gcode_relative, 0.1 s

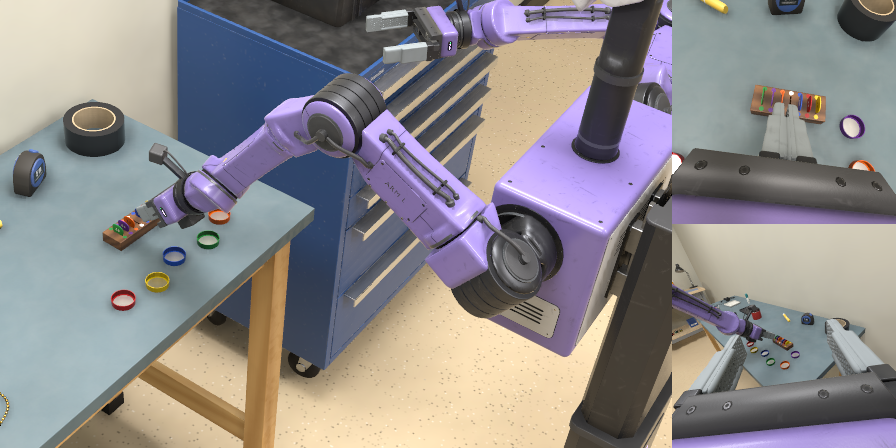R 502 -162 322, 66 75 -7, 75 -66 0, 94. L 703 219 74, 74 -3 -67, -4 -100 0, 3. Camera -290 1329 1305, 38 -67 -64, -83 -55 9

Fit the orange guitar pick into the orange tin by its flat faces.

T2 G91 G1 X4.2 Y-0.2 Z-0.2 A0.0 B0.0 C0.0 S6.5
